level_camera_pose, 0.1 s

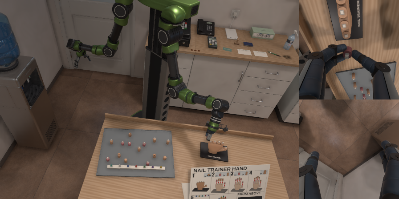R -530 1318 1739, 0 100 0, -72 0 -69, 126, tips 0 -75 146, 12 74 147, -12 74 147. L 435 1164 847, 0 100 3, -36 3 -93, 9, tips 0 12 144, 12 -14 146, -12 -13 146. Base. Camera 2182, 4 71 70, 100 -6 0
R368830685500600500428500431126t500500500i500500500m500500500 L609791462500600503464503407009t500500500i500500500m500500500 B500500500

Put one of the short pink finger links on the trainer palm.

L628787459501600503475504403000t500487494i500512495m500511496
